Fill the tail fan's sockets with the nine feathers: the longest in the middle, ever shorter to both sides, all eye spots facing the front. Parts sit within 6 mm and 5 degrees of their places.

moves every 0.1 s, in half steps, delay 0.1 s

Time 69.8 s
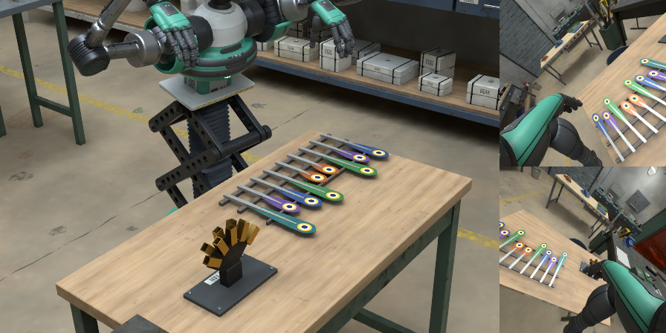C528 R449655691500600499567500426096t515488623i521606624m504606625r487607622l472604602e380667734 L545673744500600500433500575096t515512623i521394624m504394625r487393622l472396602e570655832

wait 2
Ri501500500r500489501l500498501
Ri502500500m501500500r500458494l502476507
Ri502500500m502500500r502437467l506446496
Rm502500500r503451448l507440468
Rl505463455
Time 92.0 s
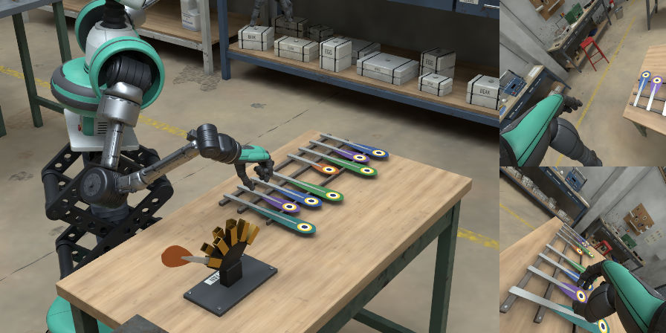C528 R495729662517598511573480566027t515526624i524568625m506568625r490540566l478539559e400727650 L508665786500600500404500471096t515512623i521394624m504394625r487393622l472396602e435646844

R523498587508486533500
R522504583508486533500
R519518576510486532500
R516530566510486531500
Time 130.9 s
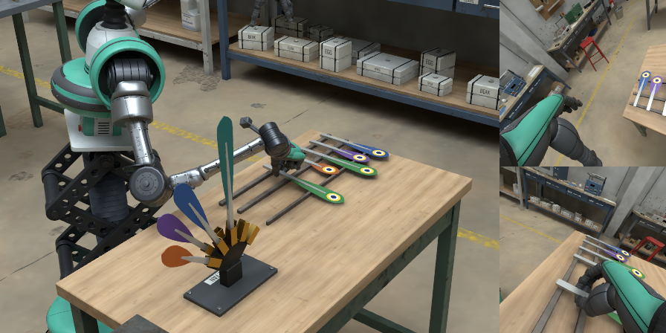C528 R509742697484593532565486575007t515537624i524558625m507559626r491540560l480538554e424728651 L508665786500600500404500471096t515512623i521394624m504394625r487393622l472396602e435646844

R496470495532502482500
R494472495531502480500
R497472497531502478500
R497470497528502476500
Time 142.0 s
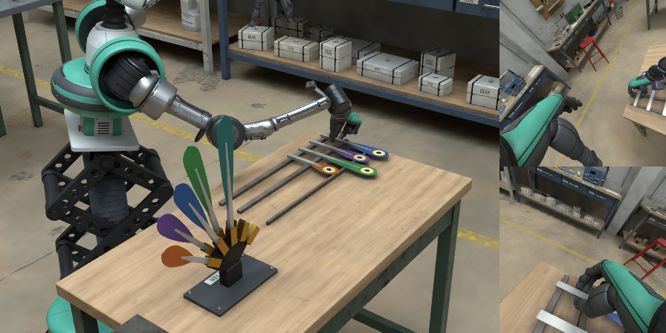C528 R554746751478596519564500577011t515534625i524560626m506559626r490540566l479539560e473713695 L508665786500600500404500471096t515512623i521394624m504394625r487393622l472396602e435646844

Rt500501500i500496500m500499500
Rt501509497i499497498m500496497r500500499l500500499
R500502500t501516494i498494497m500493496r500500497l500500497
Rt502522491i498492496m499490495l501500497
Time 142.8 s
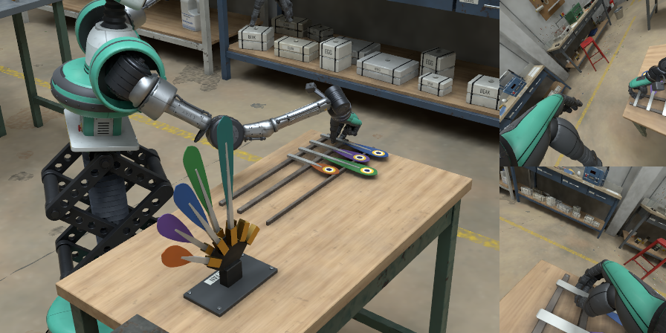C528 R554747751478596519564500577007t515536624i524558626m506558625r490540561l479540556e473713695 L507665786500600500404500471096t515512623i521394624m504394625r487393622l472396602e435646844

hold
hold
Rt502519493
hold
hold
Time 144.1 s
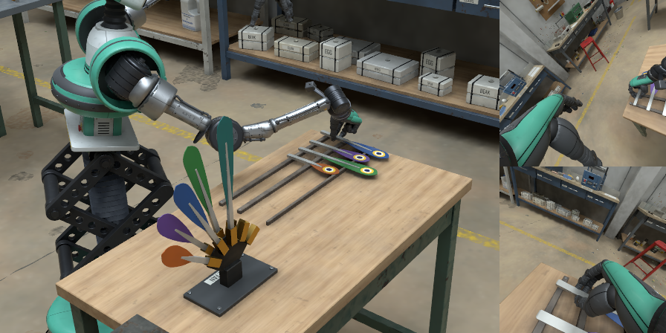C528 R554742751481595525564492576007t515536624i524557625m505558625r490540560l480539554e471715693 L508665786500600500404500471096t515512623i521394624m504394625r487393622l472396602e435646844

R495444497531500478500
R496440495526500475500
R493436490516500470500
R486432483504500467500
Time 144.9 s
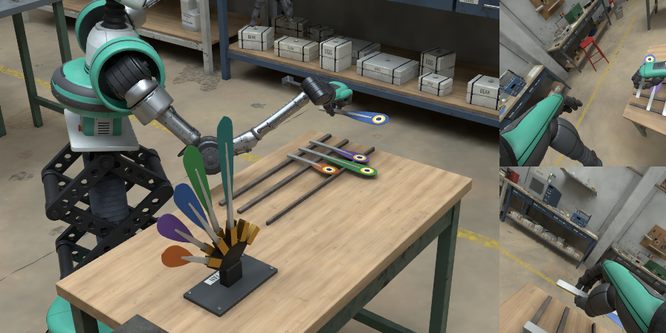C528 R550718742518591537553459574007t515536624i524557625m505558625r490540560l480539554e460725681 L508665786500600500404500471096t515512623i521394624m504394625r487393622l472396602e435646844

R457474409475504474500
R456478405474504477500
R453482404473504479500
R453484404473502481500
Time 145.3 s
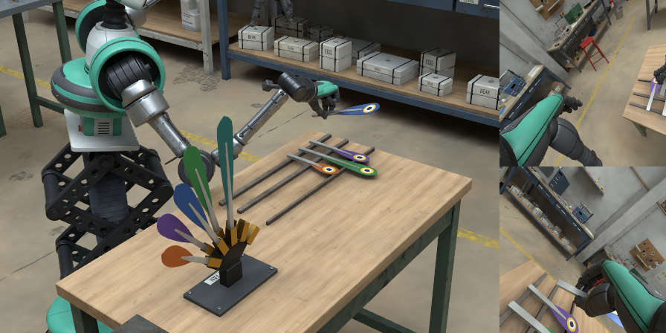C528 R542713722536591520548464580007t515536624i524557625m505558625r490540560l480539554e451727667 L508665786500600500404500471096t515512623i521394624m504394625r487393622l472396602e435646844

R456486405471502482500
R457488404469502482500e448496449
R457488402468504485500e448496455
R455490403469504487500e445496459
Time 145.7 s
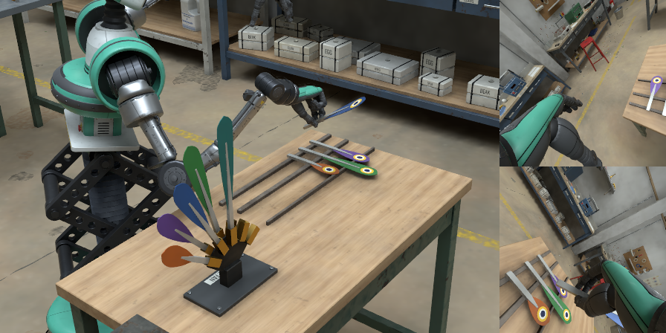C528 R533710702549587501545473585007t515536624i524557625m505558625r490540560l480539554e439726656 L508665786500600500404500471096t515512623i521394624m504394625r487393622l472396602e435646844

R455492403467504487500e444494463
R457492402467502487500e444496469
R455490403465502490500e444498476
R455492403465504490500
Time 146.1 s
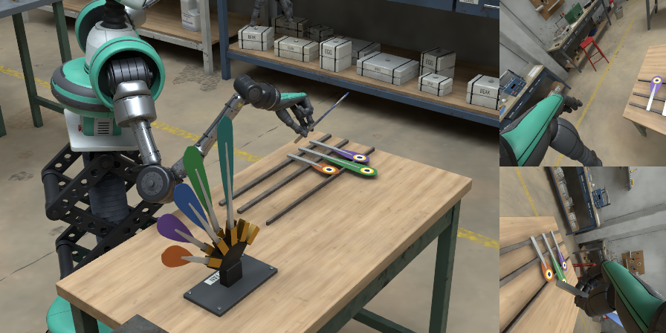C528 R524708681558579481545489588007t515536624i524557625m505558625r490540560l480539554e428726650 L508665786500600500404500471096t515512623i521394624m504394625r487393622l472396602e435646844

R453492404465504490500
R452494402466504492500
R451492402468504491500
R451492402468504491500
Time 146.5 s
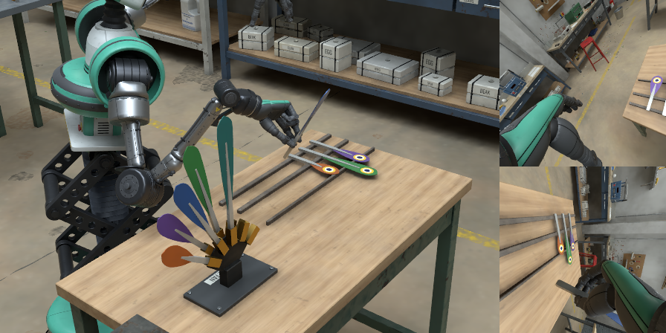C528 R515705661563568461547506588007t515536624i524557625m505558625r490540560l480539554e415727648 L508665786500600500404500471096t515512623i521394624m504394625r487393622l472396602e435646844

R449492403468504493500
R447492403470504492500
R445492406472504492500
R445490406473504494500
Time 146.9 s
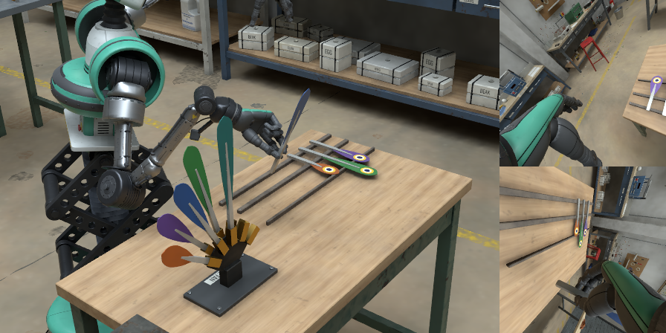C528 R504703641566553447550522584007t515536624i524557625m505558625r490540560l480539554e404728651 L508665786500600500404500471096t515512623i521394624m504394625r487393622l472396602e435646844

R445490406473504494500
R447490405475502493500e467506516
R451492402477502493500e477506513
R458492400477504495500e483500505
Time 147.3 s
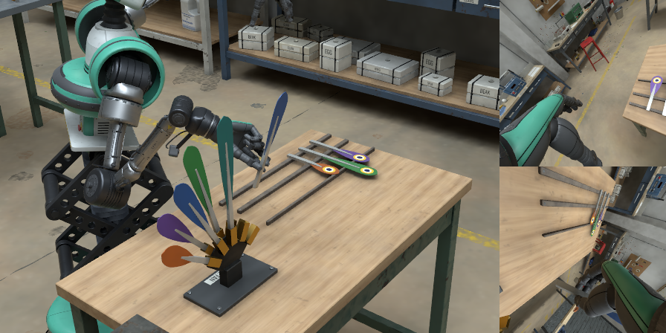C528 R493700621568539437553534578007t515536624i524557625m505558625r490540560l480539554e397729654 L507665786500600500404500471096t515512623i521394624m504394625r487393622l472396602e435646844

R472494398479504494500e492494496
R488498401482502495500
R507504420487502498500
R517504447493502498500
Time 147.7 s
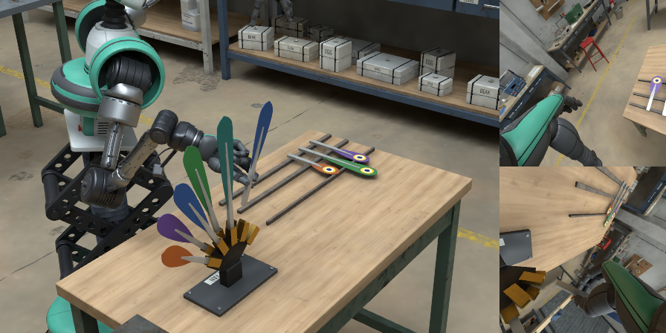C528 R489699600568527432555542572007t515536624i524557625m505558625r490540560l480539554e396727652 L507665786500600500404500471096t515512623i521394624m504394625r487393622l472396602e435646844

R516502476
R506500494
hold
hold
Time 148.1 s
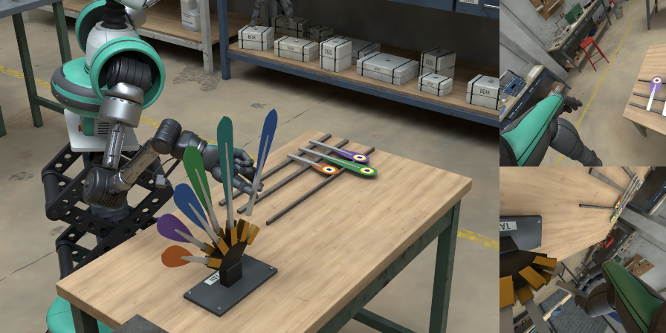C528 R491700595568526431556543571007t515536624i524557625m505558625r490540560l480539554e398727650 L508665786500600500404500471096t515512623i521394624m504394625r487393622l472396602e435646844

hold
R500500500
R497504499501500502500
R494510495500502506500
R494514494500502506500
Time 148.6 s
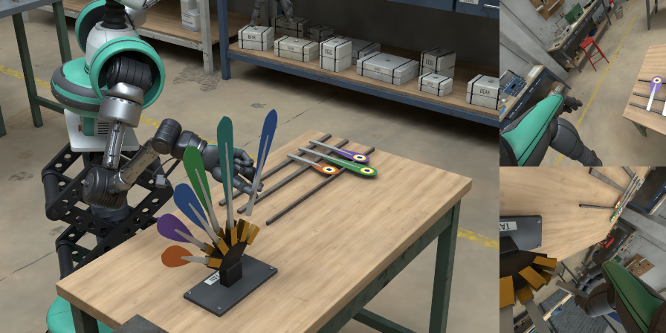C528 R491701595567526431556543571007t515536624i524557625m505558625r490540560l480539554e397727650 L508665786500600500404500471096t515512623i521394624m504394625r487393622l472396602e435646844

R496512495
R496514495
R494516494
R491518492
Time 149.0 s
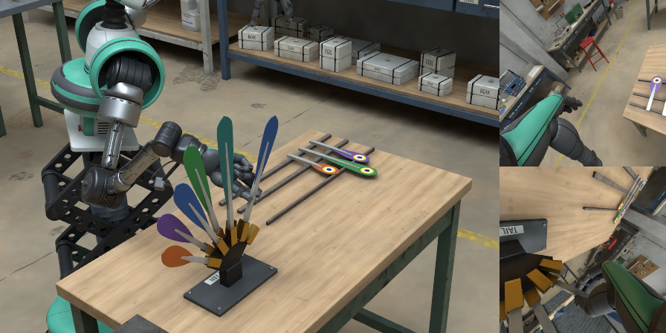C528 R490704594566528430555545570007t515536624i524557625m505558625r490540560l480539554e396727651 L508665786500600500404500471096t515512623i521394624m504394625r487393622l472396602e435646844

R491522490
R491524490
R493526490
R493522492
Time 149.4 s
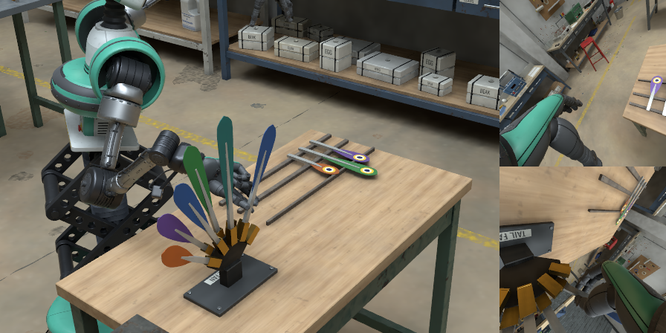C528 R488709592566528430555545570007t515536624i524557625m505558625r490540560l480539554e395728654 L508665786500600500404500471096t515512623i521394624m504394625r487393622l472396602e435646844

R494518494
R494512495
hold
hold
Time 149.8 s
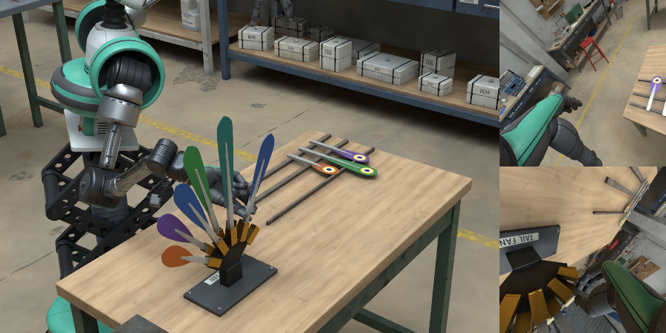C528 R487712590566528430555545570007t515536624i524557625m505558625r490540560l480539554e394729655 L507665786500600500404500471096t515512623i521394624m504394625r487393622l472396602e435646844

hold
R499500498t501510497i499495498m500495498l500499500
R499502498t500501500i500499500m500499500l500500501
R498502501t500499500i500501500m500501500l500501500
R497500503t500499500i500502500m500502500l500501500
